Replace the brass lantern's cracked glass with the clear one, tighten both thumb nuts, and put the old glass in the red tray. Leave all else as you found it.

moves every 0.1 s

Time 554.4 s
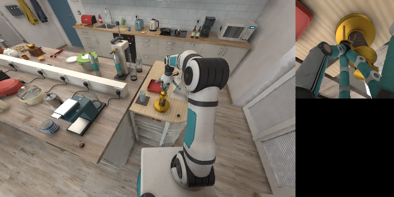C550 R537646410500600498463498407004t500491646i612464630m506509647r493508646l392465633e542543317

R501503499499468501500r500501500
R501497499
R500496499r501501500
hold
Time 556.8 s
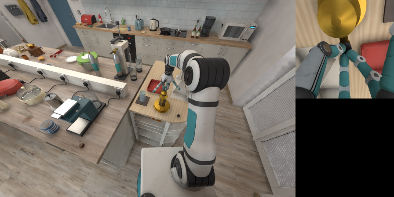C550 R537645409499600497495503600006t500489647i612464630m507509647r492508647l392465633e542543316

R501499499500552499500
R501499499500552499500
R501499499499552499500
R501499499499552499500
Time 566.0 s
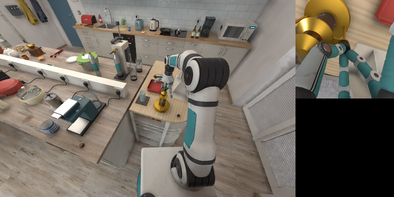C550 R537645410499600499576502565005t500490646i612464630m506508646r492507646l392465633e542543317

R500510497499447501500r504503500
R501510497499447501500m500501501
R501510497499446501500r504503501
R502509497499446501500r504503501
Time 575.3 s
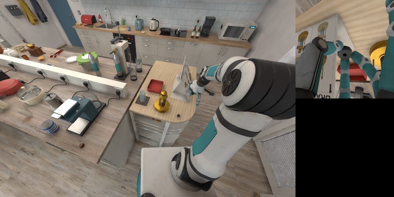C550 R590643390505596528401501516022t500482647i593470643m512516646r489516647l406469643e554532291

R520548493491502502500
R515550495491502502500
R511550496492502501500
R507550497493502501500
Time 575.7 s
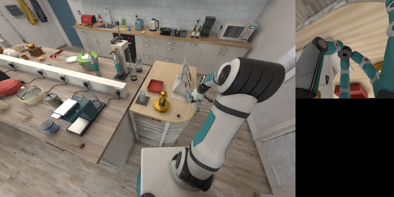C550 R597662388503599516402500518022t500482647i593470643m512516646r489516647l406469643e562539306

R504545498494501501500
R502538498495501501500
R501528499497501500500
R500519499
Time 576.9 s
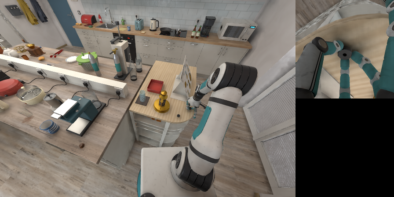C550 R598687387502600506402500520022t500482647i593470643m511516646r489516647l407470643e569550320

Rt500499500m501500500r500501500l499500500
Rl499500500
Rm501501500r500501500
Rt500499500r499501500
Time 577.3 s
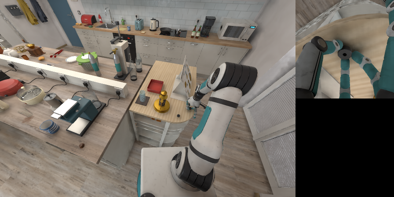C550 R598687387502600506402500520025t500481647i593470643m513517646r488518648l406469643e568550320

Rt500498500m501502500
Rt500494499i502499499m503504500r496504499l498499499
Rt500491499i510496494m505507500r495506499l490497493
Rt500491499i515495490m506508500r494507499l486496490
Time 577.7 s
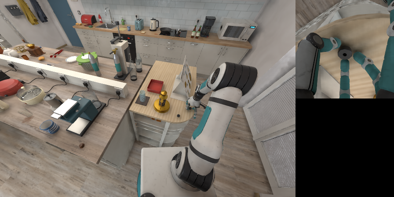C550 R598687387502600506402500520036t500474647i598468640m516521646r485521647l401468640e568550320

Rt500494500i514495490m504506500r496505500l486496490
Ri510497492m502502500l490497492
Ri506498495l494498495
Ri504499497
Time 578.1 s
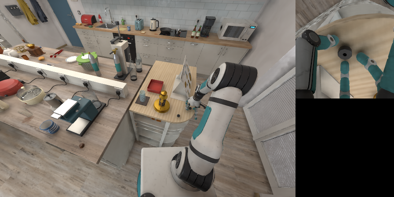C550 R598687387502600506402500520045t500470647i612464630m519525646r482525647l388464630e568550320

Rl498499498
hold
hold
R500486499502501500500
R498472498504502500500t500498500m501502501r499502500
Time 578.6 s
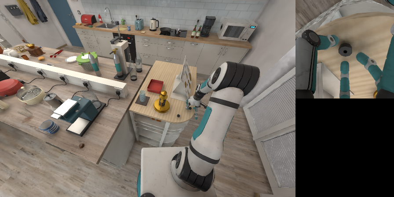C550 R598685387502600507402500521045t500470647i612464630m519525646r482525647l388464630e568549318

R489462493508503499500t500494500i500500499m503504501r497504500
R480459488511503499500t500491500m505507500r495507500
R473457486511503499500t500490500m506508500r494508500
R470458485509503500500i504499496
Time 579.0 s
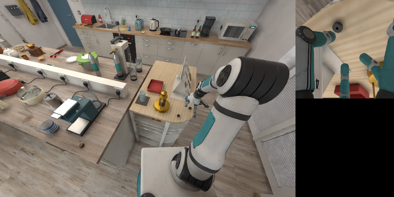C550 R589665383504597523403498526063t500460647i609465633m523532647r477532647l388464629e559536302

R468460484508503500500i504498496
R466461484508502500500
R465462486508502500500m500501500
R463463488509503500500
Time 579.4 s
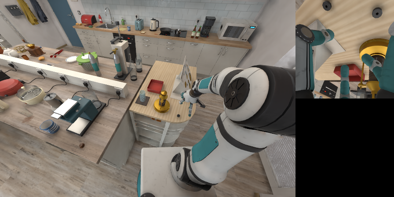C550 R574648377506593535405495529068t500458647i611464631m525534647r475534647l388464629e549529280

R461465493510504499500
R460467499509504500500
R459471507499504502500
R460475515489504504500
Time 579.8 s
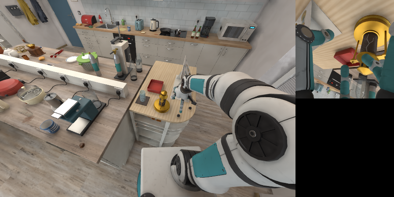C550 R556634379509591540407493535069t500458647i611463631m525534647r475534647l388464629e544527265

R460481524485504505500
R460486529484504505500
R461492531484504505500
R464498530484504505500
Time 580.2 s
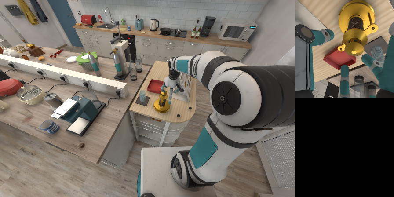C550 R538629390504599516410497543069t500458647i611463631m525534647r475534647l388464629e543529282

R474507522485504504500
R486514513486504504500
R495510504492502503500
R500503500
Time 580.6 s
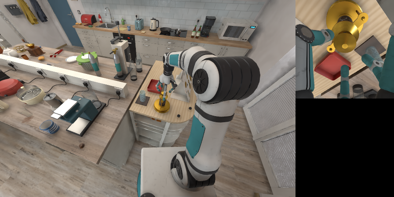C550 R532634394501600500412501547069t500458647i611463631m525534647r475534647l388464629e541534299

hold
hold
hold
hold
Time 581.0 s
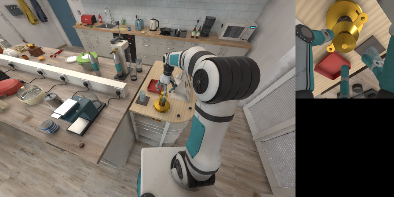C550 R532634394500600500412500547069t500458647i611463631m525534647r475534647l388464629e541534300

R502499499
R502499499
R502499499
hold
hold
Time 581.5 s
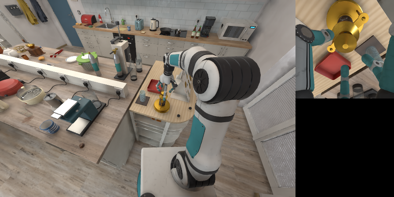C550 R532634395500600500412500547069t500458647i611463631m525534647r475534647l388464629e541534300

R501507499
R501515499499501500500
R501517499
R501516499
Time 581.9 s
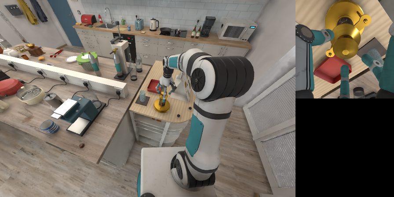C550 R532640395501600499412501548069t500458647i611463631m525534647r475534647l388464629e541535302

R501515498
R501513499
R501508499
hold
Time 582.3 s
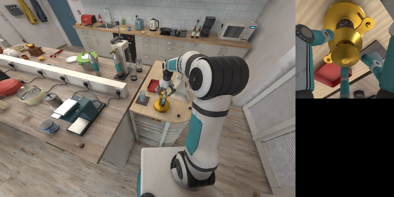C550 R532645394501600499412501548069t500458647i611463631m525534647r475534647l388464629e541536304

hold
Rt500502500m499498500r501498500
Rt500505500m497496500r503496500
Rt500505500
Rt500505500m497496500r503496500
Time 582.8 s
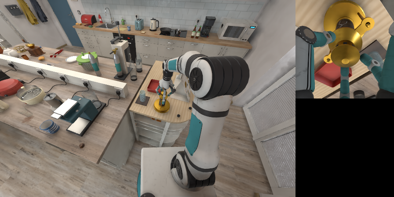C550 R532645394501600499412501548060t500462647i611463631m522531647r478531647l388464629e541536304

Rt500505500m497496500r503496500
Rt500505500m497496500r503496500
Rt500505500m497496500r503496500
Rt500505500m497496500r503496500
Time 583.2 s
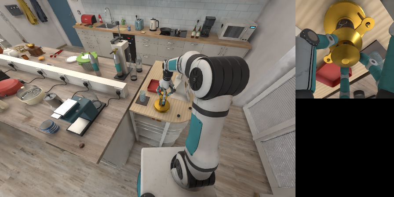C550 R532645394501600499412501548049t500468647i611463630m519527647r481527647l388464629e541536304

Rt500505500i501500499m497496500r503496500
Rt500505500m497496500r503496500
Rt500505500m497496500r503496500
Rt500505500m497496500r503496500
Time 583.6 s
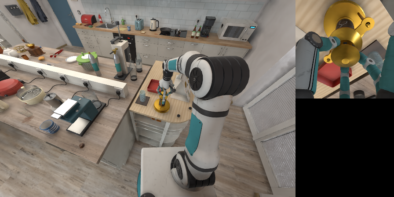C550 R532645394501600499412501548038t500474647i610464632m516523647r484522647l388464629e541536304

Rt500503500m497495500r503496500
Rt500502499m499498499r501498499
Rt500506497i501500499m497495497r503495497l502501502
Rt500511494i498501502m494492495r505493495l506502505
Rt500512494i495502504m494491495r506492495
Rt500511495i494502505l506502505
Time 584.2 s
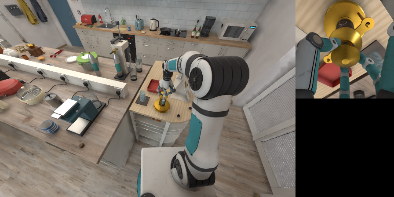C550 R532645394500600499412501548035t500476646i608465634m516522647r485521646l392465633e541536304

Ri494502505l506502505
Ri494502505l506502505
Rl506502504
Ri497501502l506502504
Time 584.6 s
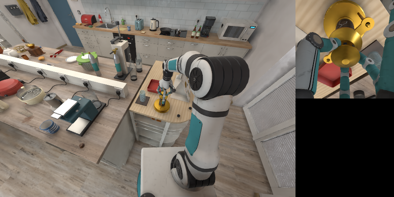C550 R532645394500600499412501548035t500476646i601467639m516522647r485521646l398467638e541536304

Rl506502504
Rl507502504
R501498498i498500501
hold
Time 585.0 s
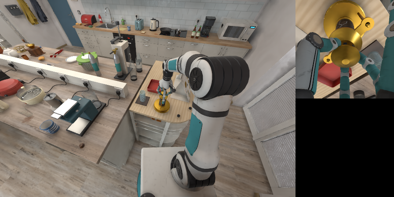C550 R532645394500600499412501548035t500476646i599468640m516522647r485521646l406469643e541536304

Ri497501502m494492495l504501502
hold
hold
R501497499
R501495499t500510496l502501501
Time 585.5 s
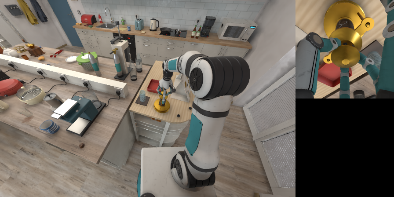C550 R532644394500600499412501548035t500476646i596469642m515522646r485521646l409470645e541536304

R501494498
R501493498
R501491499
R501489499
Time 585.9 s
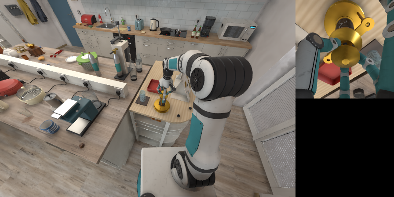C550 R532641394501600499412501548035t500476646i596469642m515522646r485521646l411471645e541535303

R501487499
R501486499
R501489499
hold
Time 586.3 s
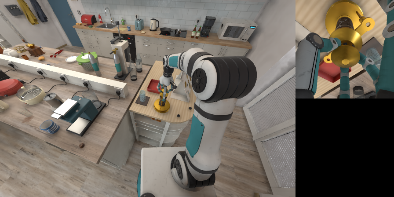C550 R532637394501600500412501548035t500476646i596469642m515522646r485521646l411471645e541535301

hold
hold
hold
R503487497501499500500
R507478493501498501500
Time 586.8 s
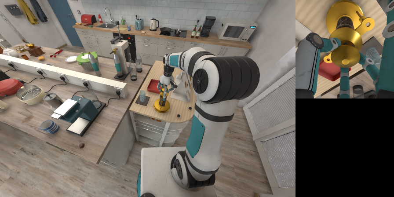C550 R533634394500600500412500547035t500476646i596469642m515522646r485521646l411471645e541534299

R518486482500497501500
R529503472500497500500
R535516470500497500500
R536523471500497500500m494491496r507493496
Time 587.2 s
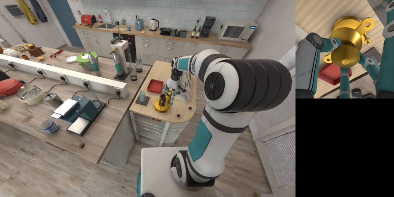C550 R545637383500600500410499543035t500476646i596469642m515522646r485521646l411471645e544531291

R537526475500497500500
R539526480
R542525487500498500500
R543526493500497499500
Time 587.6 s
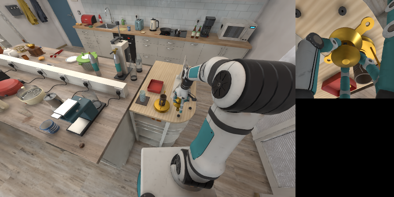C550 R562649376499600500408499539035t500476646i596469642m516522647r485522646l411471645e548531290

R543527498500497499500
R542529502500498500500
R537533503500498500500
R529537502500497499500
